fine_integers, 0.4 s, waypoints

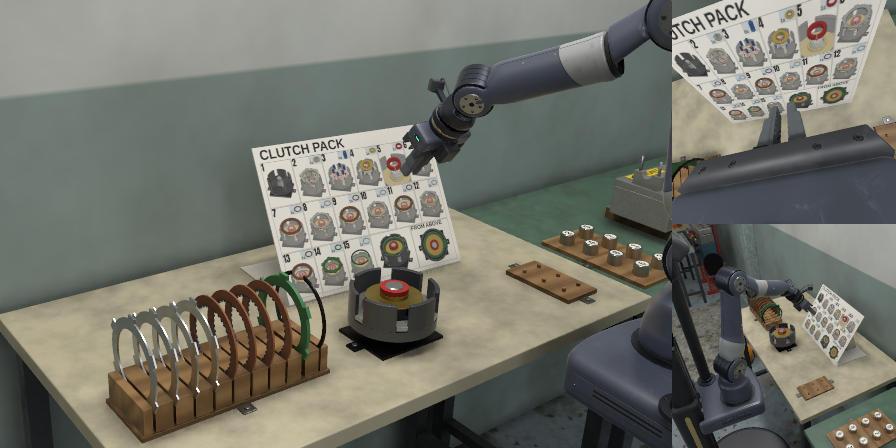R 550 193 249, 62 4 -78, 7 -100 1, 12. Base. Camera -614 1181 749, 76 -53 -38, -56 -83 5
54973,19280,24897,-29503,-1045,-10289,1196,0,0,0

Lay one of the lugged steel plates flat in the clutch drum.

55016,19194,24869,-29488,-1021,-10287,1196,-206,695,0
